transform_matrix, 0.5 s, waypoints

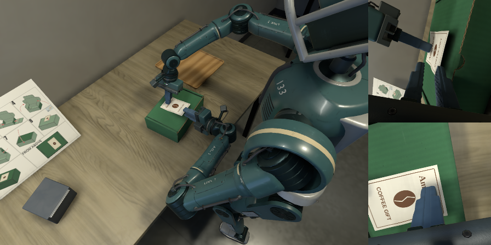R 534 -13 94, 1 21 -98, 100 0 1, 0. L 420 12 111, 95 -20 -23, -23 1 -97, 17. Base. Camera 118 515 863, 31 -49 -81, -86 -51 -2
right matrix: -0.004 1.000 0.009 0.534 0.978 0.002 0.207 -0.013 0.207 0.009 -0.978 0.094; gripper: 0.000
left matrix: -0.195 -0.231 0.953 0.420 -0.980 0.014 -0.197 0.012 0.033 -0.973 -0.229 0.111; gripper: 0.017
base: 0.000 0.000 0.000

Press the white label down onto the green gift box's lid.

right matrix: -0.007 1.000 0.005 0.506 0.977 0.005 0.212 -0.011 0.212 0.006 -0.977 0.101
left matrix: -0.085 -0.447 0.891 0.446 -0.996 0.024 -0.083 0.099 0.016 -0.894 -0.447 0.140; gripper: 0.036
